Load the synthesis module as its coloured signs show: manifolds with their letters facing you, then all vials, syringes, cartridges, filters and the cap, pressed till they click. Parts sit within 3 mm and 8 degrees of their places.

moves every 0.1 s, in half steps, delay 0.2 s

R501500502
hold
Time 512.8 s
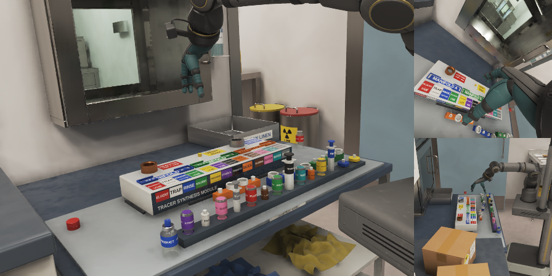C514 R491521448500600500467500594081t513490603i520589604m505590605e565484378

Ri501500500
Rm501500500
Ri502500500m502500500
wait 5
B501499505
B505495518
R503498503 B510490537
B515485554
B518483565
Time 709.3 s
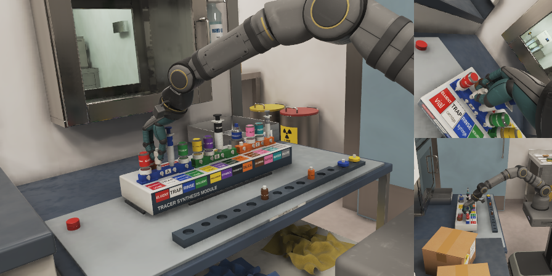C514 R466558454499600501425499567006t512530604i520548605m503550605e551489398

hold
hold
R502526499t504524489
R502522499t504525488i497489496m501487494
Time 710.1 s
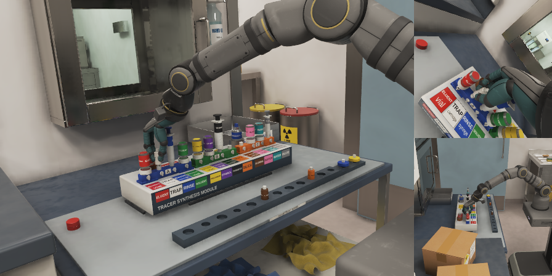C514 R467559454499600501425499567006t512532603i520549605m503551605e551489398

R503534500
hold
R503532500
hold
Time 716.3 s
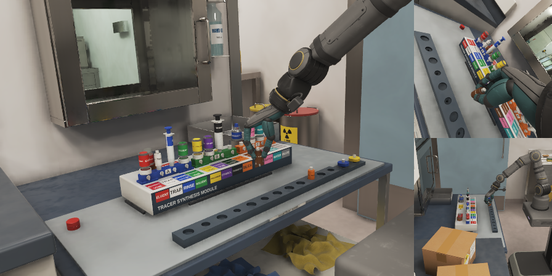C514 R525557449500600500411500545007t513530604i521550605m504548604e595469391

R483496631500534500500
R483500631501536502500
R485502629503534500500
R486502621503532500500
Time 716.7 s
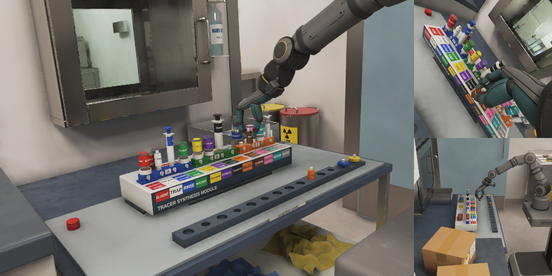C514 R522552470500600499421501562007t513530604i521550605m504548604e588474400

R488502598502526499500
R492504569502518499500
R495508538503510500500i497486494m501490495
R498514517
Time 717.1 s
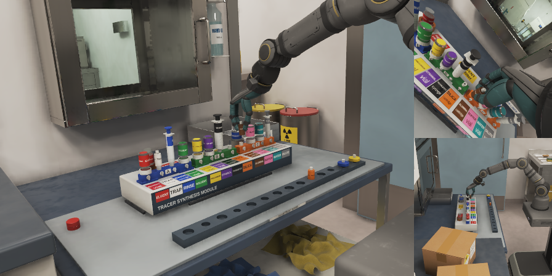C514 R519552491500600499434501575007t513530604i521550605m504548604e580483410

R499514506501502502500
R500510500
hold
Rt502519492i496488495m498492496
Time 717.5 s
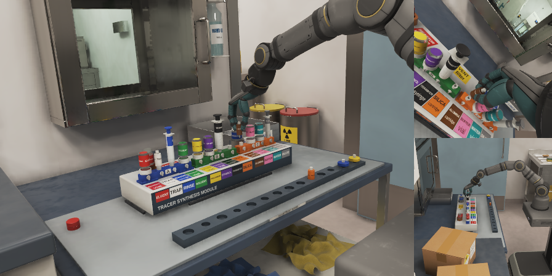C514 R519554496500600500438500578007t513530604i522550605m506548605e577487413

R500500500t502515494i496490496m498494497
Rt502515495
Rm500493497
Rt503516494
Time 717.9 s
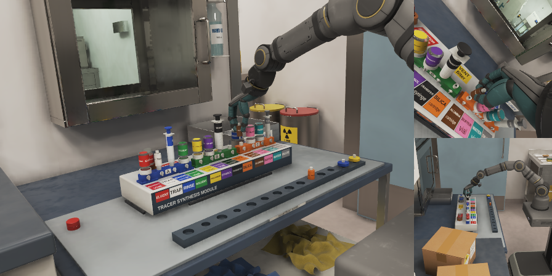C514 R519555496500600500438500578007t513530604i520551605m505548605e577487413

hold
R503502500
R505504503
R505508503
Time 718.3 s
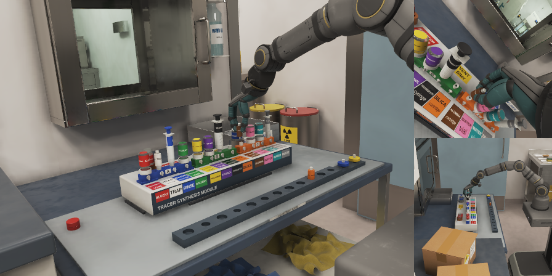C514 R519555496500600500438500578008t513529604i519551605m505548605e577487413

R503508503t501515494i499489496m500494497
R501510502
R501514502
R500518500
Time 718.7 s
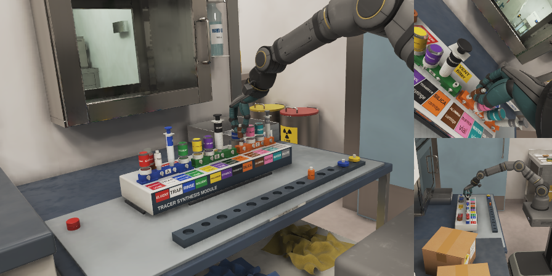C514 R519556496500600500438500578008t513529604i520551605m505548605e577487413

R502520499
R500522497t502517494i497489496m499493497
R500526497t502519492i497488495m499492496
R500530497t503521492i497486495m500491496
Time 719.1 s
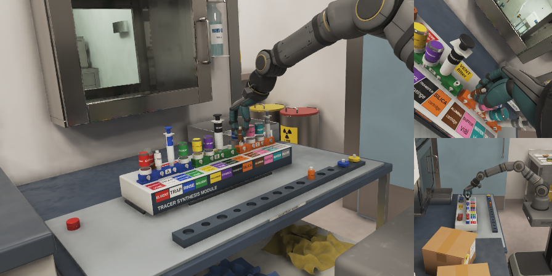C514 R519558496500600500438500578007t513529604i521550605m505548605e577488414

R500532497t503521491
R500530497m500490495
R500528497t502522491i497488496
hold
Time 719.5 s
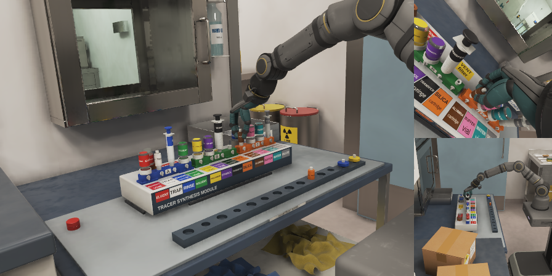C514 R519560496499600501438499579007t513529604i521550605m505548605e577488414

hold
R499510498t501512496i499494498m499495498
R499496498t501500500i501500500m500500501
R499492498t501499500m500501500
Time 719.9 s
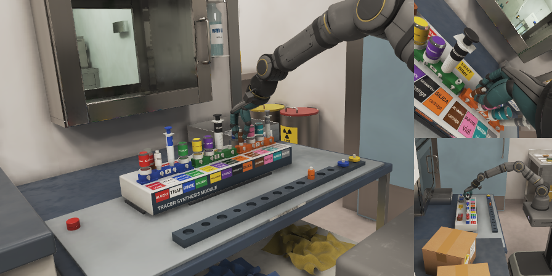C514 R520560496499600501438499579007t512529604i520550605m506547604e577489414

R499492498t501498500i500501500m501502500
Rt501498500i499502500m500503500
R499492498t501498500m500503500
R500480500t500493500i500506499m500509500
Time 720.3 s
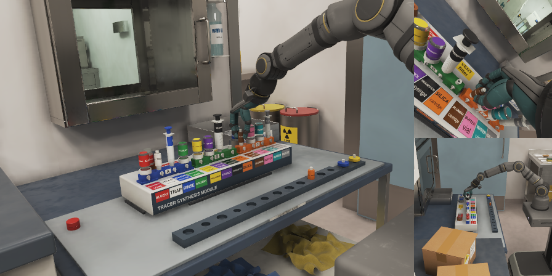C514 R520560496500600500438500578011t512527604i521552606m505549605e577488414

R503464497m500510500
R518440488i500504500m500507501
R537428472m500502500
R564438449
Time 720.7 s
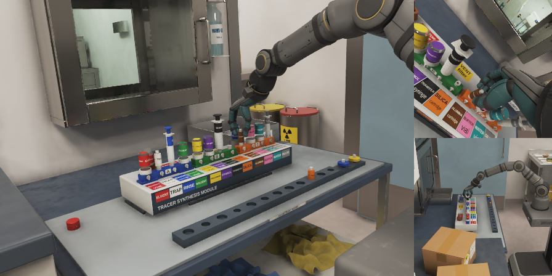C514 R519557496500600500438500578023t513522604i521557605m506557605e577487413

R586464431m500499500
R600498420
R604524419
R600554423499500498500
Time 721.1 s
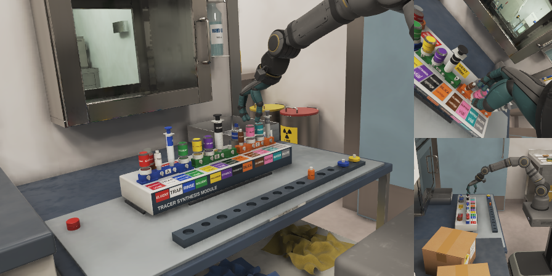C514 R528546489500600500438500578027t512520604i520559605m506559605e584477405

R592576429
R584592435
R580594439
R566582448
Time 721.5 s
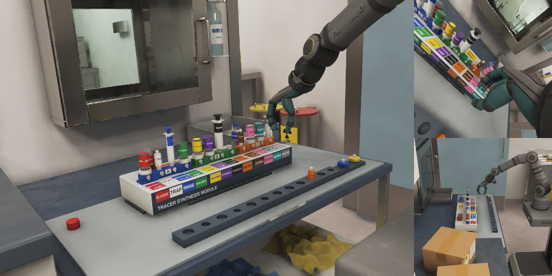C514 R546553475500600500438500578027t512520604i520559605m506559605e593470394

R551564461
R528540477
R514522491
R503510497
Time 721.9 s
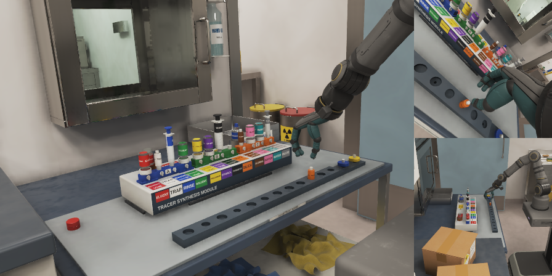C514 R558568466500600500438500578027t512520604i520559605m506559605e602471393

hold
hold
hold
R501516502
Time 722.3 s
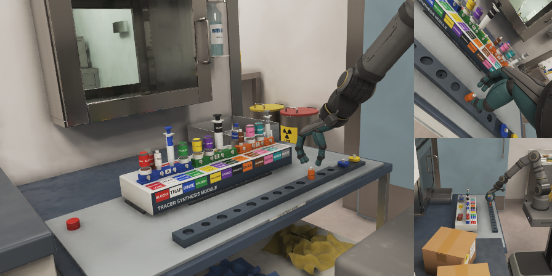C514 R559571465500600500438500578027t512520604i520559605m506559605e604471394

R501532502
R502542499
R500540500t500502501i500497500m500497500
R500528500t500504501i500494500m500495500
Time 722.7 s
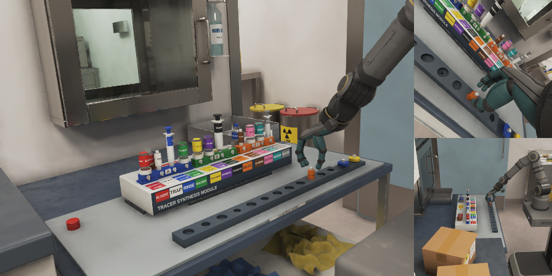C514 R559574465500600500438500578027t512520604i520559605m506559605e605472396

Rm500495500
Rt500505500i500494500m500495500
Rt500506500i500494500m500495500
Rt500506500i500494500m500495500
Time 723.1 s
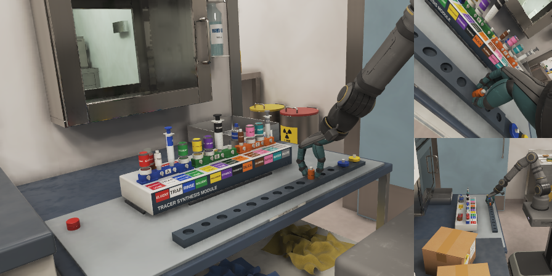C514 R559579465500600500438500578018t512523605i520553606m506554605e606475400

Rt500506500i500494500m500495500
Rt500503499i499498499m500499500
Rt501512496i498494498m499496498
Rt503521492i497490496m499492496
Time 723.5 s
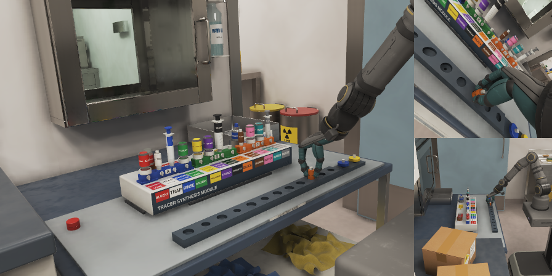C514 R559578465500600500438500578010t512526606i521549606m506550606e606475399

Rt504526489i497487495m499489494
Ri497487494
Ri497486494m500488494
R500494500t503524490
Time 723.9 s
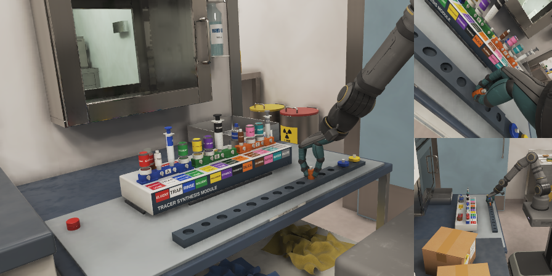C514 R559579465500600500438500578007t512529604i520549606m505549605e606475399

R500484500
R500470500
R494456502
R478448511500502500500
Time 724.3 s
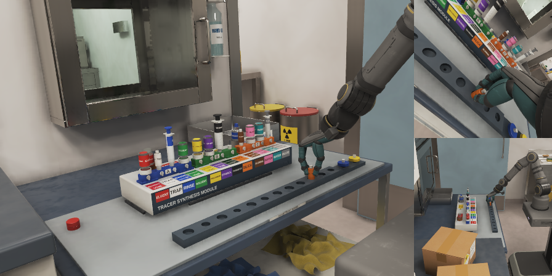C514 R560577465500600500438500578008t512529605i520548606m506550605e606475399

R457444523500504500500
R425444538500508500500
R403444549500510500500
R388444556500510500500
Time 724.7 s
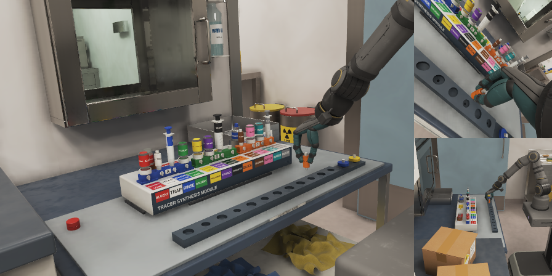C514 R555569467500600500439500579008t512529605i520548606m506550605e601471395

R382444559500512500500
R379446558500512500500
R379450558500512500500
R381462557501512502500
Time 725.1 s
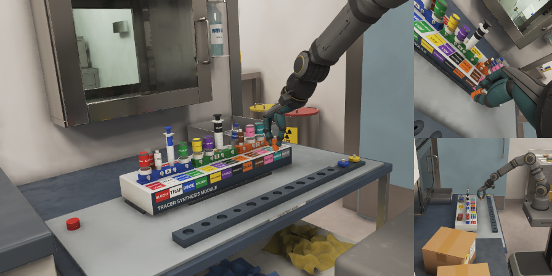C514 R537559476500600499445501583008t512529605i520548606m506550605e586471396

R387476555501512502500
R406488544
R433496532503506500500
R466506518
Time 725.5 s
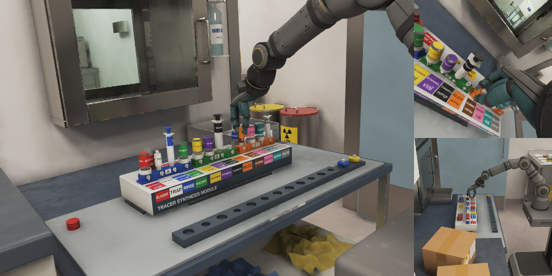C514 R517553486500600499451501587008t512529605i520548606m506550605e572478401

R485512507
R497514503
R500510500
hold
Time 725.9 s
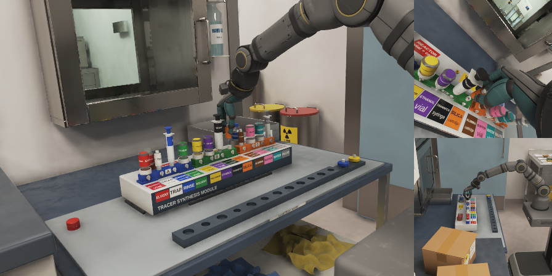C514 R510554489500600500452500588008t512529605i520548606m506550605e565483404

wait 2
R501498502
hold
R501500502
R501504502
R503510503
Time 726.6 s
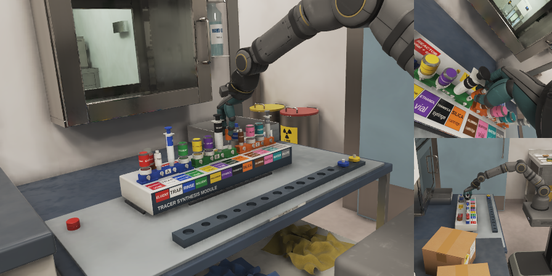C514 R510555489500600500452500588008t512529605i520548606m506550605e565484404

R504514502
R503518500
R502520499
R502520499
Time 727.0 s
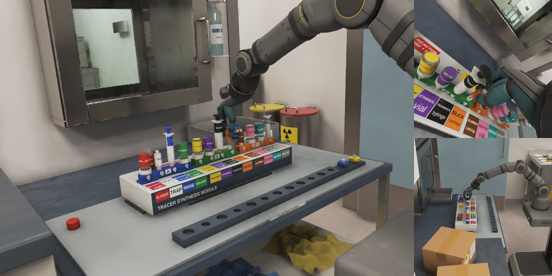C514 R510556489500600500452500588008t512529605i520548606m506550605e565484405

R502524499t504524490m498487493
R502528499
R500532500
R501534502t505524490i498487495m501489495
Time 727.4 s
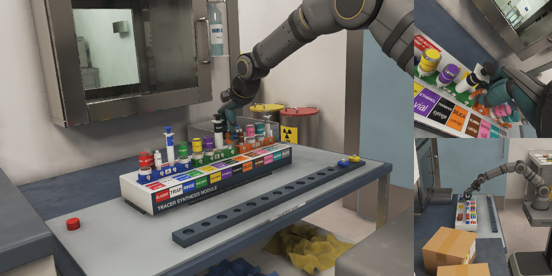C514 R510558489499600501452499588007t512529604i520548606m505549605e565484405

R501532502t504524490
R501530502496500498500
hold
hold
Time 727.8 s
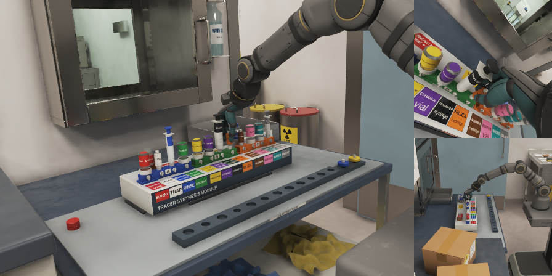C514 R510559489499600501452499588006t512529604i521547605m503548604e565485405

R500524500
R500518500t502519493i497491497m501492497
R502510499t501506498i499497499m501497499
R500500497t500499500i500500499m499500500
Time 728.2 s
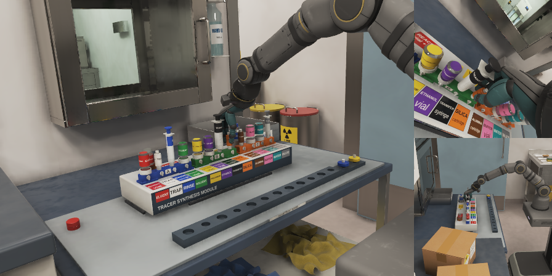C514 R510560489499600500452500588006t512529604i521547605m503548604e565485406

R500498497t500499500i500501500m499501500
Rt500498500i500501500m500502500
Rt500498500i500502500m500502500
R503496503t500498500
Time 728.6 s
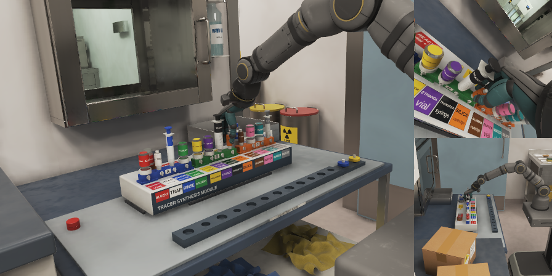C514 R510560489500600499452500588009t512527605i521549605m503550605e565485405

R513482513t500493500i500510499m500508500
R528464524500498500500t500488500i499515500m501516500
R557440531t500489500i499514500m502513500
R582428530500496500500i499508500m502507500
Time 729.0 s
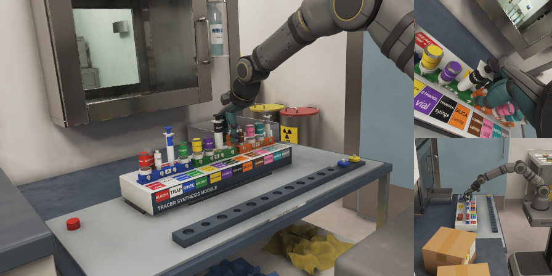C514 R511559489500600499452501588016t512524605i521552605m503553605e565485405

R609434516500496500500
R624454499500494500500
R630476478500494500500t501499500
R631490464500492500500
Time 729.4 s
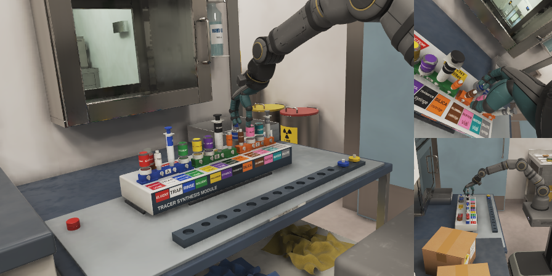C514 R523549494500600499451501587039t512514605i520566605m505566605e573481406

R627498452
R618502449499494498500
R594510453499496498500e549476459
R566518466499496498500
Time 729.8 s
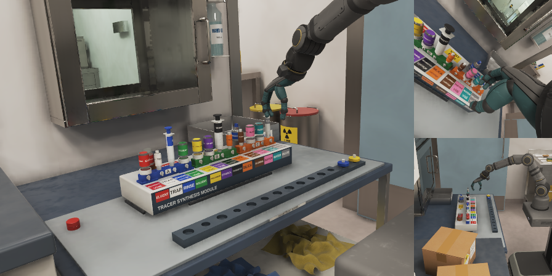C514 R545546489500600500447500585040t513513605i520566605m505566605e586473399

R534516482
R515510493
hold
hold
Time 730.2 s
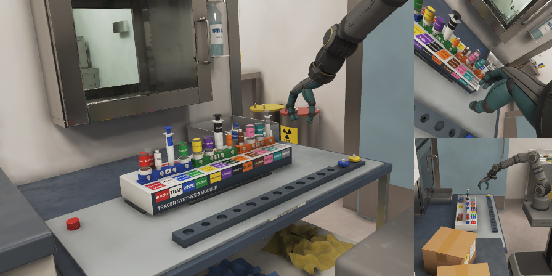C514 R559548482500600500445500584040t513513605i520566605m505566605e593469393

hold
B501500500
B509504500
B523511500
B537517500
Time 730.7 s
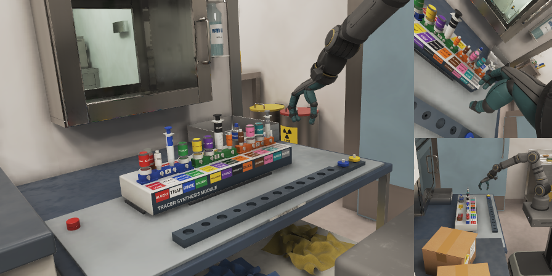C514 R559548482500600500445501584040t513513605i520566605m505566605e593469393

B544520500
R497500503 B542519500
B532515500
B516507500
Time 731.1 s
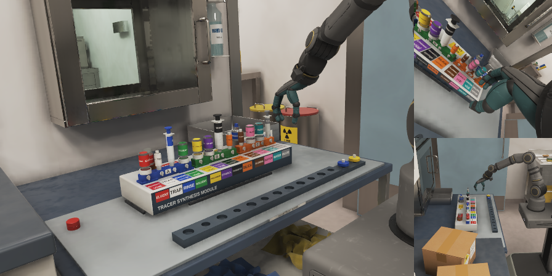C514 R547548488500600499445501584040t513513605i520566605m505566605e581470399

hold
hold
hold
hold
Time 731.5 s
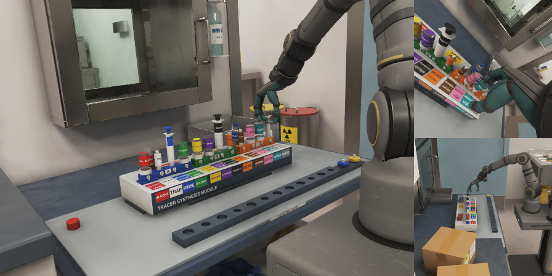C514 R538548493501600499445501584040t513513605i520566605m505566605e573469403

hold
hold
R516500497
R536502496500498500500
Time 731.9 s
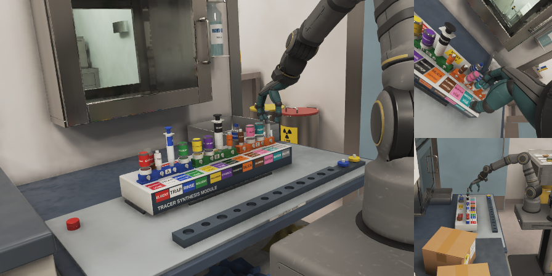C514 R539548493500600499445501584040t513513605i520566605m505566605e573469403

R570514491500496500500
R596530488500494500500
R613550487500494500500
R618564486500494500500
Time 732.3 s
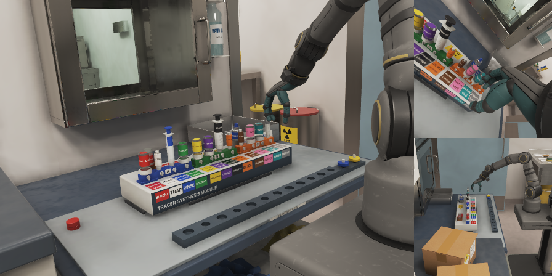C514 R546549492500600500444501583040t513513605i520566605m505566605e575469402

R615574485500494500500
R615578485500494500500
R612578485500494500500
R609576485499494498500
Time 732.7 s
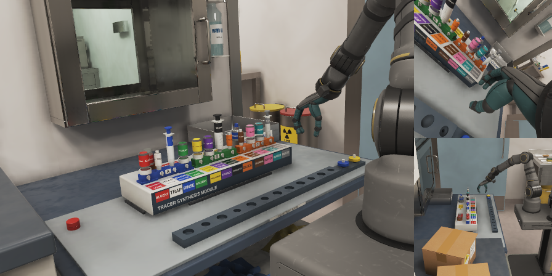C514 R566560489500600500441500581040t513513605i520566605m505566605e585471403

R591562487
R568546491499496498500
R536526496
R514512499
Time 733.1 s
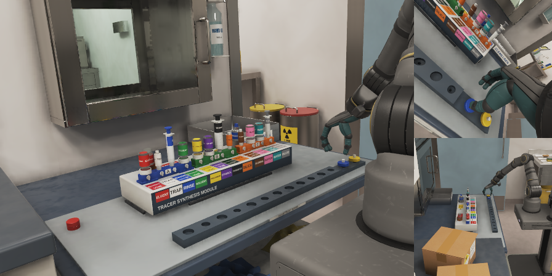C514 R584573487500600499439501579040t513513605i520566605m505566605e597477406

hold
hold
hold
hold
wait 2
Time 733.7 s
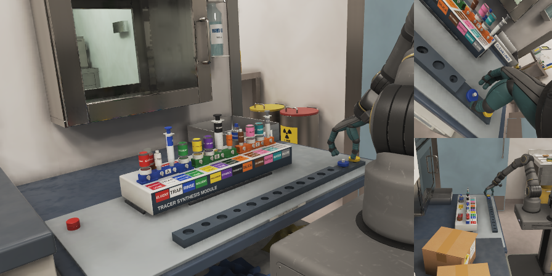C514 R587575486500600499438501578040t513513605i520566605m505566605e600479407

hold
R497512500501500502500
R494524499
R496532501
R498528501t500503500i500497500m500498500
R500520500t500505500i500495500m500496500
R500510500t500505500i500495500m500496500
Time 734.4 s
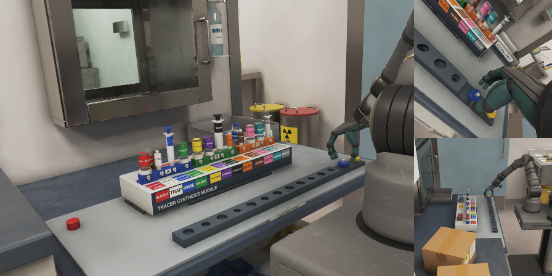C514 R587578486500600500438500578040t513513605i520566605m505566605e601481408

Rt500505500i500495500m500496500
Rt500504500i500495500m500496500
Rt500504500i500495500m500496500
Rt500504500i500495500m500496500
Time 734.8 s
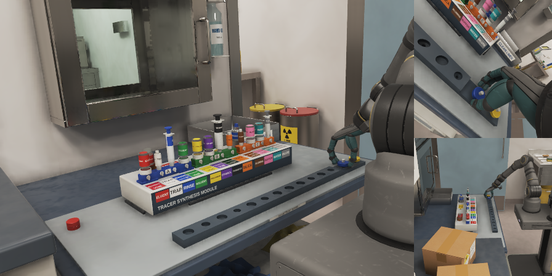C514 R587581486500600500438500578030t513518605i520561605m505562605e602482409

Rt499500500i500495500m500496500
Rt500503499i499499500m500499500
Rt501509498i499498499m500498499
Rt501514496i499497498m500497498
